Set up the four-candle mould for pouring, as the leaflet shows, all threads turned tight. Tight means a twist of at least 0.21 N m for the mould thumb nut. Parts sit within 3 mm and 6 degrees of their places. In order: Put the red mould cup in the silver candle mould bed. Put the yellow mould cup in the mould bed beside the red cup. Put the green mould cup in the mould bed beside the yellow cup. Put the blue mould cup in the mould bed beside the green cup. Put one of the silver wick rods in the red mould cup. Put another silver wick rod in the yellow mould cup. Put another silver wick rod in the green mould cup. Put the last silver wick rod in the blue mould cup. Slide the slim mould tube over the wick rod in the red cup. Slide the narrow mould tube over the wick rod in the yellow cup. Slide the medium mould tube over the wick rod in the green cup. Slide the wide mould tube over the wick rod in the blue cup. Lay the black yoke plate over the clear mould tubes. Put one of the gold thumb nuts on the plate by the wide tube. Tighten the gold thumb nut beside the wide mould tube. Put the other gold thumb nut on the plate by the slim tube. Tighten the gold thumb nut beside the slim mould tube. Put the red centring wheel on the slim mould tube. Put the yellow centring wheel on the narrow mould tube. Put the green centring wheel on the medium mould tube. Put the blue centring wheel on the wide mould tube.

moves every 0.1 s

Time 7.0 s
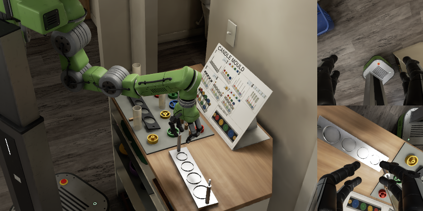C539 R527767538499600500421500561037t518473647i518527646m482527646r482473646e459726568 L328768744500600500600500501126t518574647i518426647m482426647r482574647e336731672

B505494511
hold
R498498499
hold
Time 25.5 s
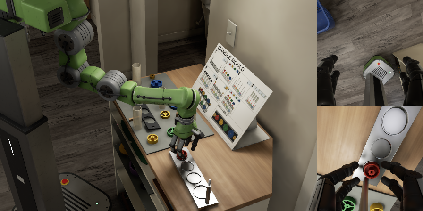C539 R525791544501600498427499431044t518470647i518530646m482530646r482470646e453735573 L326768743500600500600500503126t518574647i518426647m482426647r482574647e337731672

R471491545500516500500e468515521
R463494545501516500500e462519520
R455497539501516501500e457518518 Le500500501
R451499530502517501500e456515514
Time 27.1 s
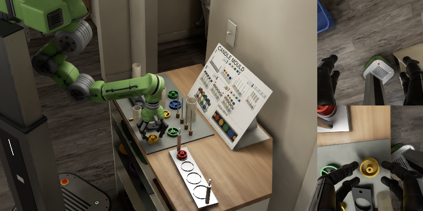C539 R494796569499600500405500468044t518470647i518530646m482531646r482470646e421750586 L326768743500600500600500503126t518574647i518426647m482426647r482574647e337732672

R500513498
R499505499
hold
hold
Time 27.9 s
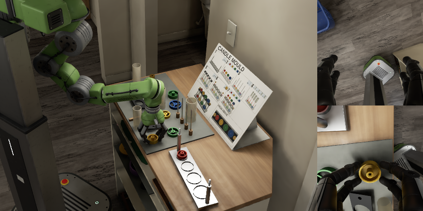C539 R494799569500600500405500468031t518477647i518524646m482525646r482475646e421752586 L326768743500600500600500503126t518574647i518426647m482426647r482574647e337732672

Rt500502499i500497499m500497499r500503499
Rt500504498i500493497m500492497r500507497
Rt500508496i500487495m500486495r500513495
Rt500509497
R500499499
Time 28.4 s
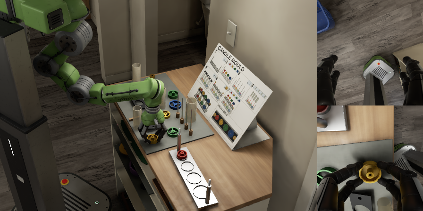C539 R494799569500600500405500468026t519479646i518521646m482522646r482478646e421752586 L326768743500600500600500503126t518574647i518426647m482426647r482574647e337732672

R500491499
R500480498
R503475481500501500500
R507476460
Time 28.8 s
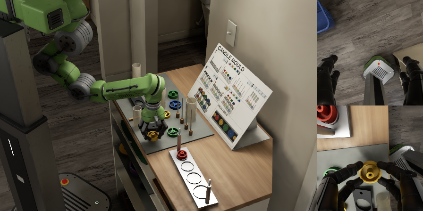C539 R495792564500600500405500469026t519479646i518521646m482522646r482478646e423748586 L326768743500600500600500503126t518574647i518426647m482426647r482574647e337732672

R513480444
R518485439501500500500
R526492442
R533497449
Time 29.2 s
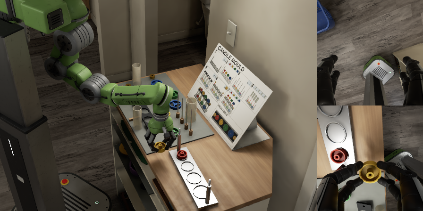C539 R504787540499600502405500469026t519479646i518521646m482522646r482478646e437743577 L326768743500600500600500503126t518574647i518426647m482426647r482574647e337732672

R542503462
R548508474498499499500
R550512485
R547513492
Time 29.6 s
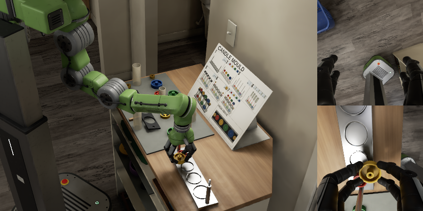C539 R523791530498600501405499468026t519479646i518521646m482522646r482478646e456740566 L326768743500600500600500503126t518574647i518426647m482426647r482574647e337732672

R531509497
R512503500
hold
hold
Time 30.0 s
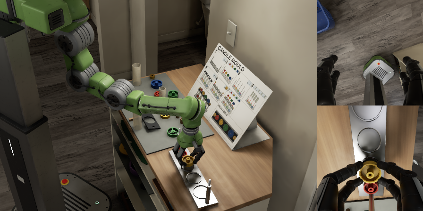C539 R529792529500600501405500468026t519479646i518521646m482522646r482478646e462740564 L326768743500600500600500503126t518574647i518426647m482426647r482574647e337732672

hold
hold
R500501500
R500501501
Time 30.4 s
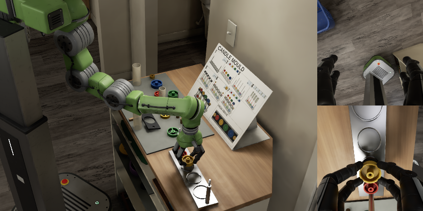C539 R529792529500600500405500468026t519479646i518521646m482522646r482478646e462740565 L326768743500600500600500503126t518574647i518426647m482426647r482574647e337732672

hold
R499499500
hold
hold
R499507499
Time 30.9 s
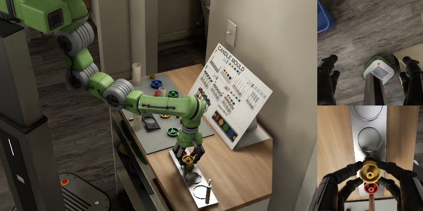C539 R529793529500600500405500468026t519479646i518521646m482522646r482478646e462741565 L326768743500600500600500503126t518574647i518426647m482426647r482574647e337732672

R499513499
R498514499
R499510500
R499506500
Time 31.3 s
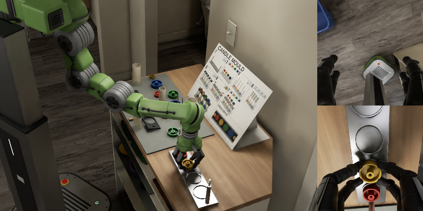C539 R529798529500600500405500468026t519479646i518521646m482522646r482478646e461743565 L326768743500600500600500503126t518574647i518426647m482426647r482574647e337732672

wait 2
Rt500504499i500494498m500494498r500507498
Rt500501500i500500501m500500501r500501500
Rt500499500i500501500m500501500r500499500
Rt500498500i500501500m500501500r500499500
Rt500498500i500502500m500502500r500498500
Rt500497500i500503500m500503500r500497500
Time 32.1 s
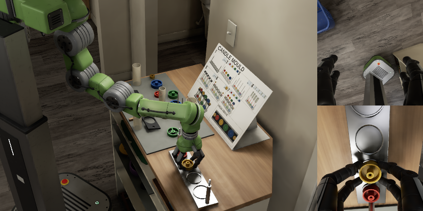C539 R529798529500600500405500468030t519477646i518523646m482525646r482476646e461743565 L326768743500600500600500503126t518574647i518426647m482426647r482574647e337732672

Rt500490500i500510500m500509500r500491500
Rr500491500
Ri500507500m500505500r500494500
Rt499498500
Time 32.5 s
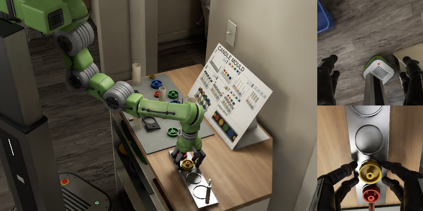C539 R529799529500600500405500468049t519467646i518532646m482533646r482467646e461743565 L326768743500600500600500503126t518574647i518426647m482426647r482574647e337732672

R500490502
R503476505499499500500
R507465513
R512461522500500501500m500501500
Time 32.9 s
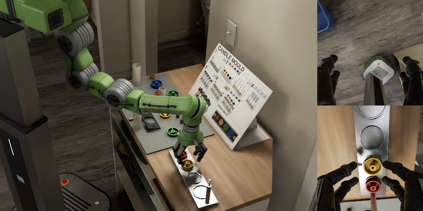C539 R531790532500600499405500467050t518467646i518533646m482533646r482467646e462740566 L326768743500600500600500503126t518574647i518426647m482426647r482574647e337732672

R515461530500500502500
R518461537
R516464543
R513466547500501501500
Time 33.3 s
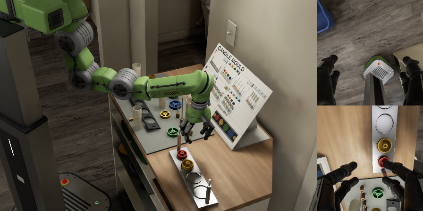C539 R538774547499600499405498467050t518467646i518533646m482533646r482467646e468731571 L326768743500600500600500503126t518574647i518426647m482426647r482574647e337732672

R508470551501502501500
R505473553501502501500
R503477555500502501500
R501482557
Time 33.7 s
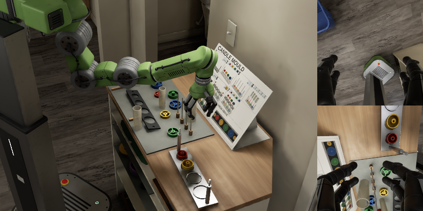C539 R541763570497600498405497470050t518467646i518533646m482533646r482467646e470724580 L326768743500600500600500503126t518574647i518426647m482426647r482574647e337732672

R500487558500502500500
R499492559501503500500e498487523 Le500501500
R497499558501503500500e498491523
R495505558501502500500e498499523
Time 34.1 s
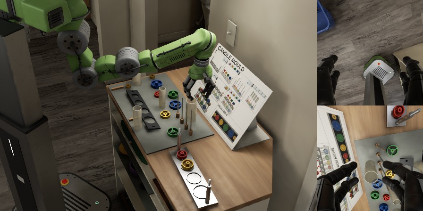C539 R541760595497600498404497474050t518467646i518533646m482533646r482467646e469719590 L326768743500600500600500503126t518574647i518426647m482426647r482574647e337732672

R492512557500502500500e497508523
R490515556500503499500e494509522
R486520553501503499500e492513520
R482523551501503499500
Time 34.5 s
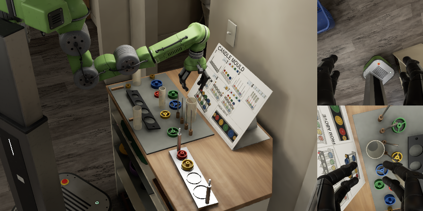C539 R537766619498600498403497477050t518467646i518533646m482534646r482467646e467723599 L326768743500600500600500503126t518574647i518426647m482426647r482574647e337732672

R479526548501503499500
R476528545501503499500
R475529541501503499500
R474530538501502499500
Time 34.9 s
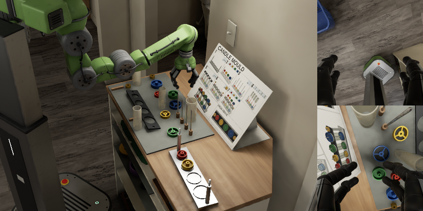C539 R528778638499600498402499482050t518467646i518533646m482534646r482467646e461733606 L326768743500600500600500503126t518574647i518426647m482426647r482574647e337732672

R474529532501502499500
R475526526
R481518518502501500500
R490508508
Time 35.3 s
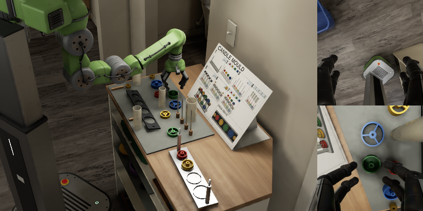C539 R518789650500600499401500484050t518467646i518533646m482534646r482467646e455741609 L326768743500600500600500503126t518574647i518426647m482426647r482574647e337732672

hold
hold
hold
hold
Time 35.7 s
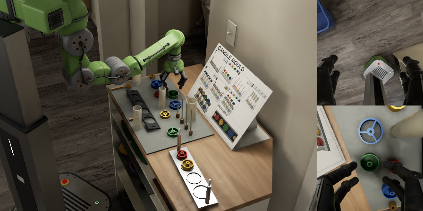C539 R517789650500600500401500484050t518467646i518533646m482534646r482467646e455742609 L326768743500600500600500503126t518574647i518426647m482426647r482574647e337732672

hold
R500499498
hold
R500499498
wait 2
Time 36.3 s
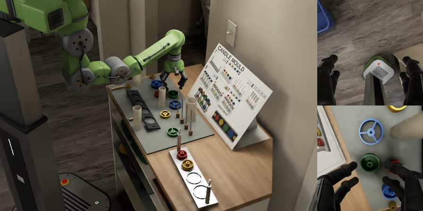C539 R518789650500600500401500484050t518467646i518533646m482534646r482467646e455742608 L326768743500600500600500503126t518574647i518426647m482426647r482574647e337732672

R500511497500501499500
R500522496
R500525496
R500519498
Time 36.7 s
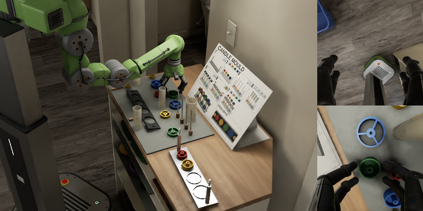C539 R518796649500600500401500485050t518467646i518533646m482534646r482467646e454746608 L326768743500600500600500503126t518574647i518426647m482426647r482574647e337732672

R500511498
hold
hold
hold
Rt500505500i500495500m500495500r500505500
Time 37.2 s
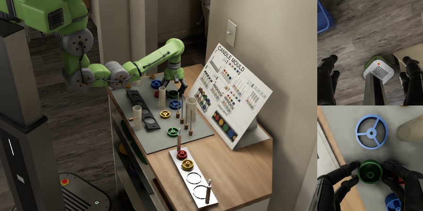C539 R518799649500600500401500485050t518467646i518533646m482534646r482467646e454747607 L326768743500600500600500503126t518574647i518426647m482426647r482574647e337732672

Rt500511500i500489500m500489500r500511500
Rt500511500i500489500m500488500r500512500
Rt500502500i500497500m500497500r500504500
Rt500504498i500493498m500492498r500507498
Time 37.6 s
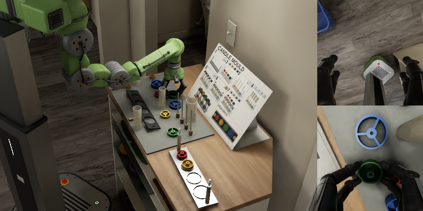C539 R518799649500600500401500485036t518474647i518527647m482527647r482473647e454747607 L326768743500600500600500503126t518574647i518426647m482426647r482574647e337732672

Rt500508497i500487496m500486496r500513496
R500491499t500509497i500486496m500485495r500514495
R501477498m500486496
R506463492i500488496r500513496
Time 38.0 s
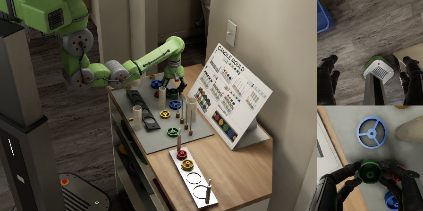C539 R518795649501600500401501485034t518475646i518525646m482526646r482474646e454745607 L326768743500600500600500503126t518574647i518426647m482426647r482574647e337732672

R512457483m500487496
R518455474
R522457466499500501500
R523461460499499501500
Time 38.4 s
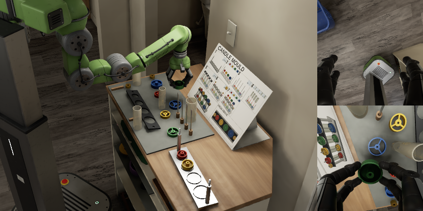C539 R525777639500600500401500485034t518475646i518525646m482526646r482474646e459735605 L326768743500600500600500503126t518574647i518426647m482426647r482574647e337732672

R523465455
R521469451500499500500
R520473448500499500500
R517477445
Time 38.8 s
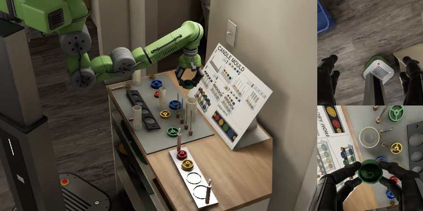C539 R534764619500600500401500483034t518475646i518525646m482526646r482474646e464725599 L326768743500600500600500503126t518574647i518426647m482426647r482574647e337732672

R515481443499499500500
R511486442
R509490441500499500500
R506494440500499500500
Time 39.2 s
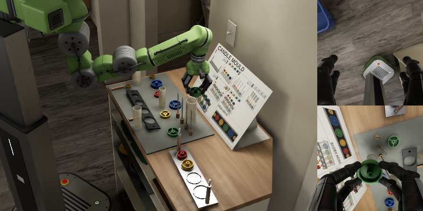C539 R540758595500600501402500482034t518475646i518525646m482526646r482474646e467718589 L326768743500600500600500503126t518574647i518426647m482426647r482574647e337732672

R503498439
R500504440499499500500
R498510441
R496516442500499500500
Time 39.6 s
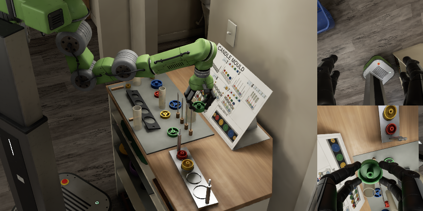C539 R541760570499600500402499481034t518475646i518525646m482526646r482474646e468718580 L326768743500600500600500503126t518574647i518426647m482426647r482574647e337732672

R495520444500499500500
R495523445499499499500
R494526445499499499500
R493529446
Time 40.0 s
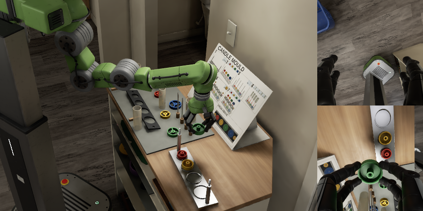C539 R539770546499600501402499479034t518475646i518525646m482526646r482474646e468723570 L326768743500600500600500503126t518574647i518426647m482426647r482574647e337732672

R492531448499499499500
R492532450
R491532452499499499500
R492530457
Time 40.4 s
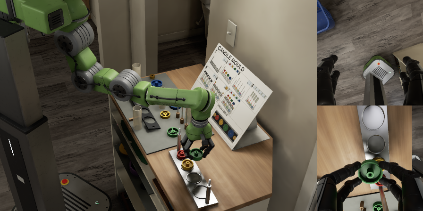C539 R536783525499600501403499478034t518475646i518525646m482526646r482474646e469728560 L326768743500600500600500503126t518574647i518426647m482426647r482574647e337732672

R493528463499499499500
R495520475
R497510489
hold
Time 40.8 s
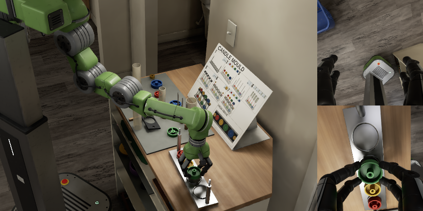C539 R534792514499600500403500477034t518475646i518525646m482526646r482474646e470730555 L326768743500600500600500503126t518574647i518426647m482426647r482574647e337732672

hold
R499498501
hold
hold
